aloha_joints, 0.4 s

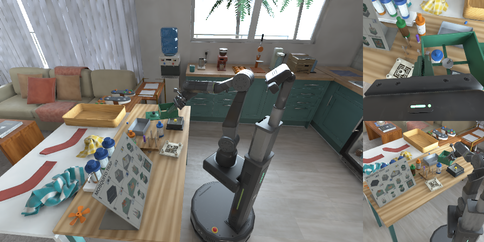R joints -18 5 94 43 52 116, 460 203 246, 32 67 -67, 90 -44 -1, 4. Torso joints 384. Base. Camera -425 845 876, 64 -55 -55, -65 -76 0
[-0.309, 0.090, 1.642, 0.746, 0.916, 2.020, 0.03, 0.384, 0.000, 0.000, 0.000]

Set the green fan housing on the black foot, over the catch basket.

[-0.160, 0.144, 1.660, 0.726, 0.774, 2.077, 0.03, 0.384, 0.000, 0.000, 0.000]
